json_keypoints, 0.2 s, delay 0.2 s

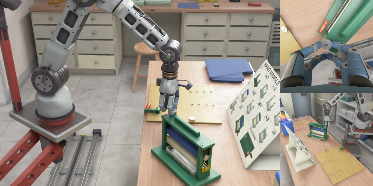R 491 -470 195, 0 0 -100, -96 -29 0, 22, tips 18 -18 146, 18 20 146, -18 5 141, -18 -4 140. Base. Camera -551 -1165 947, 68 55 -47, 63 -78 -1
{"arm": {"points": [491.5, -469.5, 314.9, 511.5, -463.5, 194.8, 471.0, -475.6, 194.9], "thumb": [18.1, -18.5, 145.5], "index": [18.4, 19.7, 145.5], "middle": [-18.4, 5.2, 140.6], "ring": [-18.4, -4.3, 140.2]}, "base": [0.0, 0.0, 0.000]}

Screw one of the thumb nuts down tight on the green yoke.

{"arm": {"points": [493.0, -469.4, 315.7, 506.5, -467.7, 195.8, 480.6, -471.9, 195.7], "thumb": [18.9, 15.6, 126.2], "index": [18.4, -26.4, 115.6], "middle": [-18.4, -23.6, 121.0], "ring": [-18.4, 23.5, 120.7]}, "base": [0.0, 0.1, 0.000]}
